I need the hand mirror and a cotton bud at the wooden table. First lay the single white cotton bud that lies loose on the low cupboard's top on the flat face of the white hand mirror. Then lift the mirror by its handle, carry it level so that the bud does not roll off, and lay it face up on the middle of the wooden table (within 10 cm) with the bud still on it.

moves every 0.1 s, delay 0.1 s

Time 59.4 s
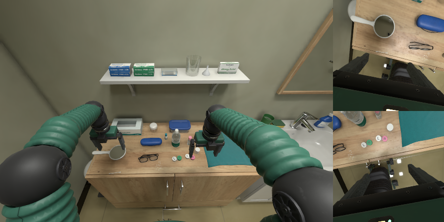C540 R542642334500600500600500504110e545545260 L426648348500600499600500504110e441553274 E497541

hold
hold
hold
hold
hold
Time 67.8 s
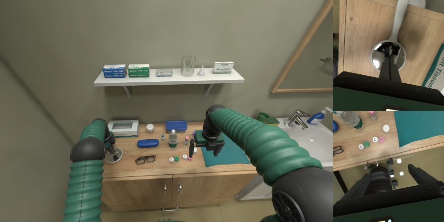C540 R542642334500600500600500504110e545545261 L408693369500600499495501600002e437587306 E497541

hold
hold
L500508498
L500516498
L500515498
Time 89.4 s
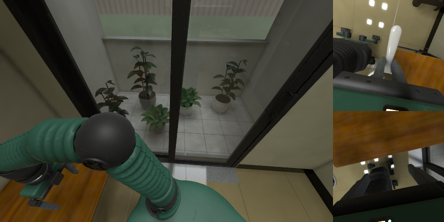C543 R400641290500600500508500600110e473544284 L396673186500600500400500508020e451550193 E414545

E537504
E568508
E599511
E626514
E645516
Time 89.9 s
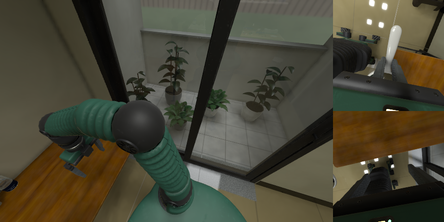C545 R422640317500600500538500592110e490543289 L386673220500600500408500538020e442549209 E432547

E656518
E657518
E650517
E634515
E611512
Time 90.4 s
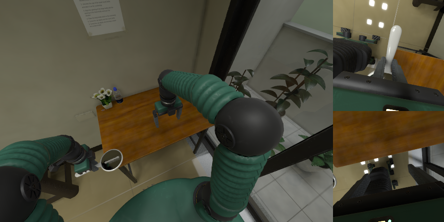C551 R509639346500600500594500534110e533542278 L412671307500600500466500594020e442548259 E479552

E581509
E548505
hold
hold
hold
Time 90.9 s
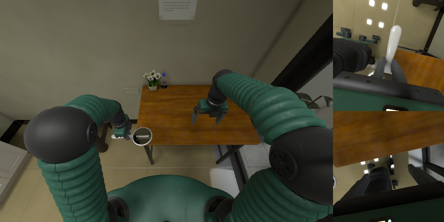C553 R547638336500600500600500499110e546541263 L443671332500600500501500600020e454547277 E500554

hold
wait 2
B500499500
B504494500
B510486500
B516476499
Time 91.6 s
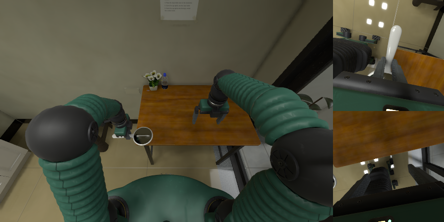C553 R548638336500600500600500499110e547541263 L444671333501600500501500600020e455547278 E500554

B522467499
B527459499
B531453499
B534449499
B536447498
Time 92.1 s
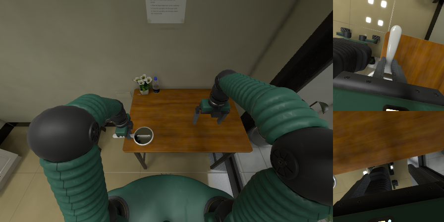C553 R549638336500600500600500499110e545541261 L445671333500600500501500600020e453547276 E500554

B536447498
B535450499
B532453499
B528459499
B523466499
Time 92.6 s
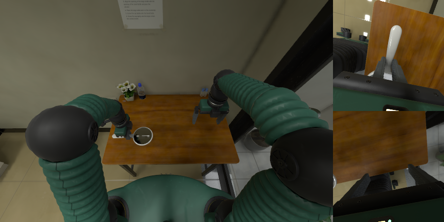C553 R547638335500600500600500499110e543541260 L443671332500600500501500600020e451547275 E500554

B517475499
B510484499
hold
hold
hold
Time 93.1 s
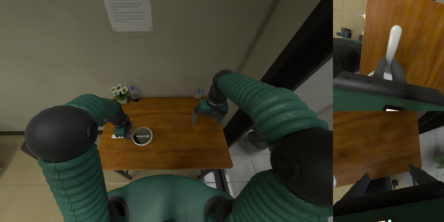C553 R546638335500600500600500499110e544541262 L442670332500600500501500600020e452547277 E500554

hold
hold
hold
hold
hold
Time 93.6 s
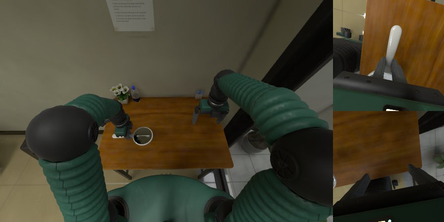C553 R547638336500600500600500499110e546541262 L443671332500600500501500600020e454547277 E500554

hold
hold
L501499500
L506502504
L512505510
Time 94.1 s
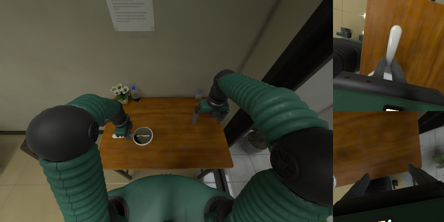C553 R547638336500600500600500499110e546541263 L444671333500600500501500600020e454547278 E500554

L519510516
L524514522
L528517527
L532518529
L534519530
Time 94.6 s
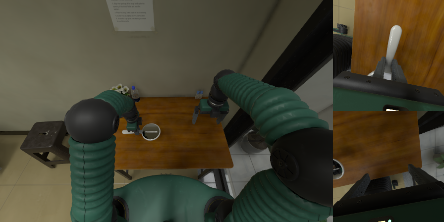C553 R547638336500600500600500499110e546541262 L456679344500600499501501600020e460554287 E500554

L533520530
L533521530
L533522529
L531525528
L528527527
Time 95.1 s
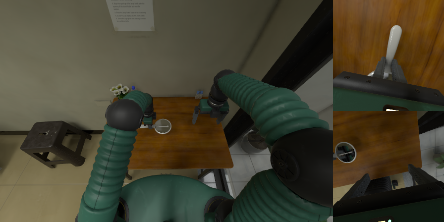C553 R547638336500600500600500499110e546541262 L473691360500600499501501600020e470569300 E500554

L524529522
L519529518
L513525512
L507518507
L503509502
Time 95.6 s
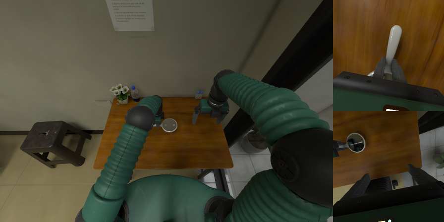C553 R547638335500600500600500499110e546541262 L484706369500600499501501600020e476587309 E500554

hold
L499498499
hold
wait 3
L498498499
hold
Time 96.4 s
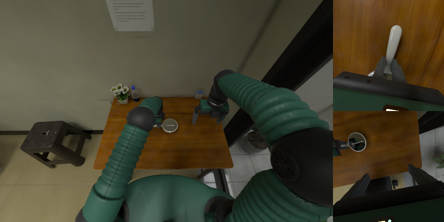C553 R547638335500600500600500499110e546541262 L484708370500600500501500600020e476590310 E500554

hold
hold
L500505499
L500512499
L500514499
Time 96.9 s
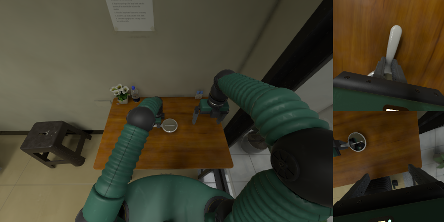C553 R547638335500600500600500499110e546541262 L484709370500600500501500600020e476590310 E500554

L500511500
L499508499
L499504499
hold
hold
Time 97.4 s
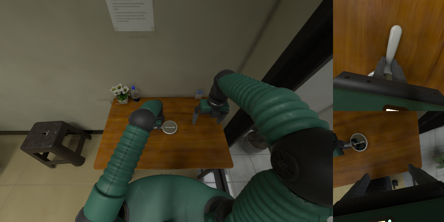C553 R547638335500600500600500499110e546541262 L484715370500600500501500600020e476595311 E500554

hold
L500499499500500500527
hold
hold
hold
hold
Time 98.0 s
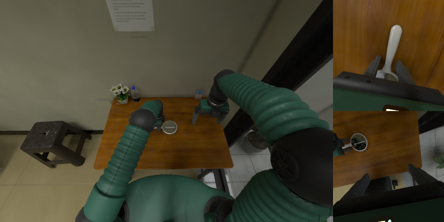C553 R547638335500600500600500499110e546541262 L484716370500600500501500600047e476595312 E500554

hold
L499493499
L499483499
L499471498
L499460496
L498454491
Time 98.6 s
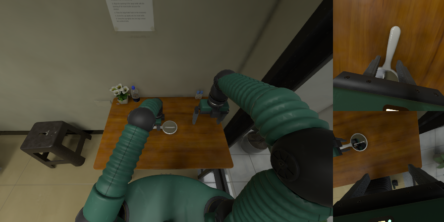C553 R547638335500600500600500499110e546541262 L484710370500600500501500600047e476591310 E500554

L495454484
L493458476
L491462469
L491469468
L493475473
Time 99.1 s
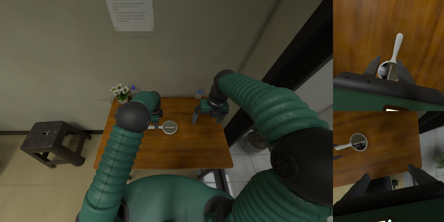C553 R547638335500600500600500499110e546541262 L481688361501600501501499600047e474570299 E500554

L495484482
L497493491
hold
hold
hold
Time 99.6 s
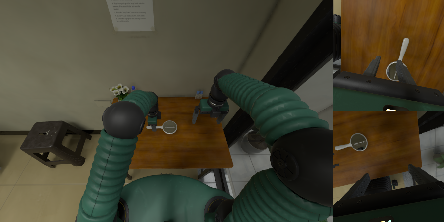C553 R547638336500600500600500499110e546541263 L479681353500600500501500600047e472562293 E500554

hold
hold
hold
hold
hold
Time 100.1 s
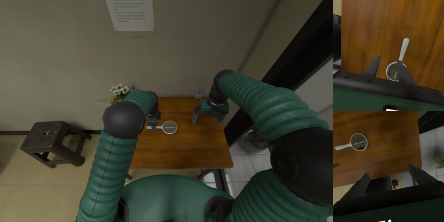C553 R547638336500600500600500499110e546541262 L479681353500600500501500600047e473563293 E500554

hold
hold
hold
hold
hold
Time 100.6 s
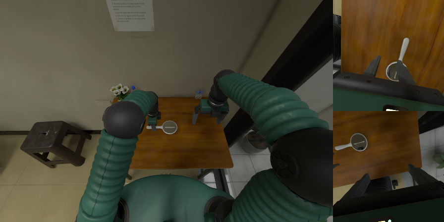C553 R547638336500600500600500499110e546541262 L479681353500600500501500600047e473563293 E500554

done
